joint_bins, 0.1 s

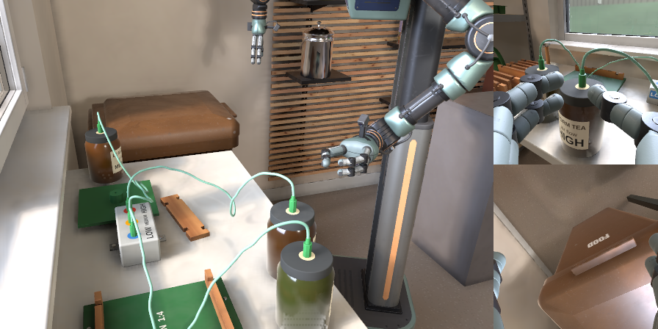R joints -51 146 112 118 -23 -58, 428 -366 254, 0 0 -100, 0 100 0, 126, tips 0 -75 146, 12 74 147, -12 74 147. L joints -61 16 105 83 73 46, 132 516 205, 51 86 0, 86 -51 -6, 22, tips 0 20 145, 12 -19 147, -12 -19 147. Torso joints 881. Base. Camera 181 1397 604, 15 -89 -42, -99 -17 1

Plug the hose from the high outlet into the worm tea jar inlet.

done
